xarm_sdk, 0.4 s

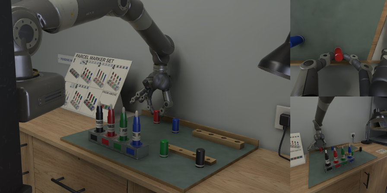R 777 -168 67, 3 5 -100, 42 90 6, 25, tips 0 -26 176, 30 125 157, 0 23 178, -30 125 157. Base. Camera -653 -564 480, 93 29 -23, 31 -95 2
arm.set_servo_cartesian([777.2, -168.3, 66.9, 176.5, 0.1, 154.9])
arm.set_gripper_position(142)
arm.move_thumb(0.0, -25.5, 175.6)
arm.move_index(30.3, 124.8, 156.7)
arm.move_middle(0.0, 23.2, 177.9)
arm.move_ring(-30.3, 124.7, 156.8)
base.move(0.0, 0.0, 0.0)

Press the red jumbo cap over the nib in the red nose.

arm.set_servo_cartesian([776.8, -168.3, 71.4, 176.5, 0.1, 154.9])
arm.set_gripper_position(30)
arm.move_thumb(0.0, 8.3, 158.6)
arm.move_index(30.3, 117.5, 163.0)
arm.move_middle(0.0, -26.2, 147.4)
arm.move_ring(-30.3, 117.3, 163.1)
base.move(0.2, 0.0, 0.0)
